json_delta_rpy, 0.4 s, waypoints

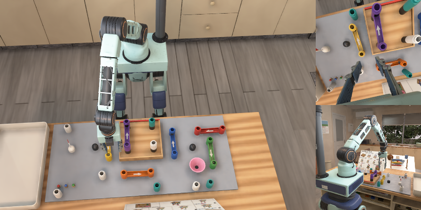R 549 -130 152, 0 0 -100, -6 100 0, 53. Base. Camera 1231 16 1541, -55 5 -83, 7 100 1

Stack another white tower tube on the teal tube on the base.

{"arm": {"position": {"x": 81.4, "y": -62.5, "z": -66.6}, "rotation": {"roll": -0.2, "pitch": -0.3, "yaw": 2.4}}, "base": {"forward": -0.3, "left": 0.1, "turn_left": 0.0}}
